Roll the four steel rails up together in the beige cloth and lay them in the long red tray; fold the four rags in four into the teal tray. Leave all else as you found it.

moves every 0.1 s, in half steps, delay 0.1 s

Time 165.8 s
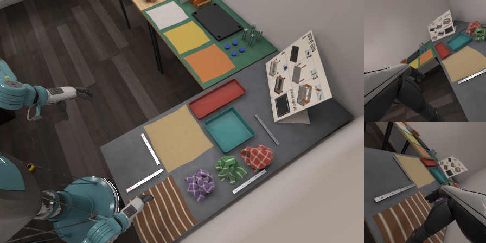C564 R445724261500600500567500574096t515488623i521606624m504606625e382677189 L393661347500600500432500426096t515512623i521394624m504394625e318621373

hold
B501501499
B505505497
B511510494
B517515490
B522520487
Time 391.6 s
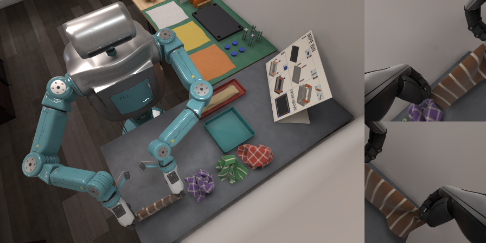C564 R443717252508599488552486416000t516543622i522557624m504557624e356683298 L486717279507599488447514584000t515455622i521443625m504449623e511670366

hold
hold
hold
hold
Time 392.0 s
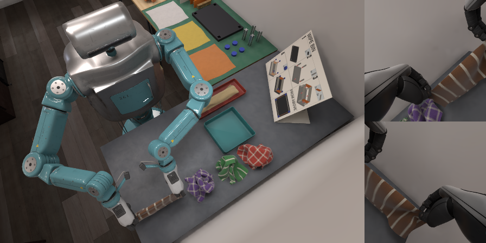C564 R443717252508599488552486416000t516543622i522557624m504557624e356683298 L486717279507599488447514584000t515455622i521443625m504449623e511670366

hold
hold
hold
hold
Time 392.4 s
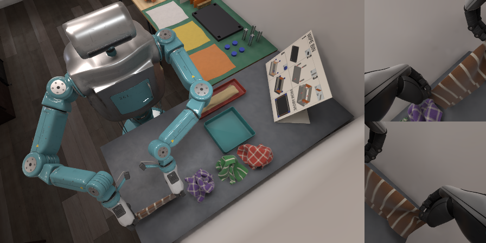C564 R443717252508599488552486416000t516543622i522557624m504557624e356683298 L486717279507599488447514584000t515455622i521443625m504449623e511670366

hold
hold
hold
hold
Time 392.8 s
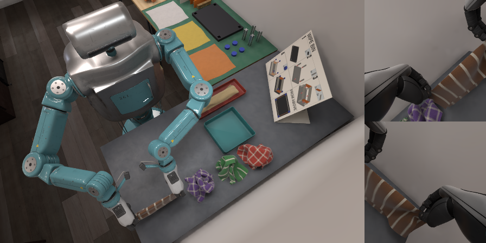C564 R443717252508599488552486416000t516543622i522557624m504557624e356683298 L486717279507599488447514584000t515455622i521443625m504449623e511670366

hold
hold
hold
hold
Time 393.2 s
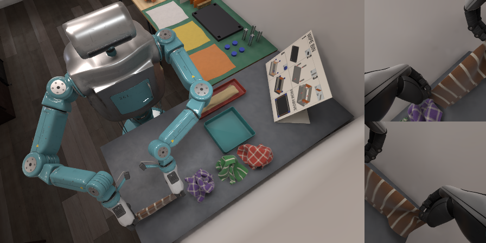C564 R443717252508599488552486416000t516543622i522557624m504557624e356683298 L486717279507599488447514584000t515455622i521443625m504449623e511670366

hold
hold
hold
R488500523 L487498525
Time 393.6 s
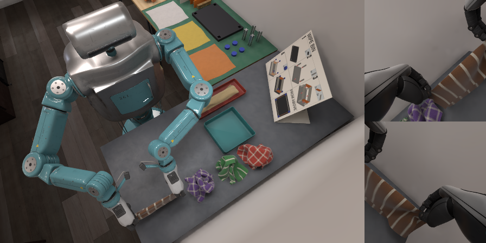C564 R443717252508599488552486416000t516543622i522557624m504557624e356683298 L486717279507599488447514584000t515455622i521443625m504449623e511670366

R475498548 L475498548
R467498560498500499500 L470498559498500499500
R469500558 L470498559
R471500558 L471500558e515498510
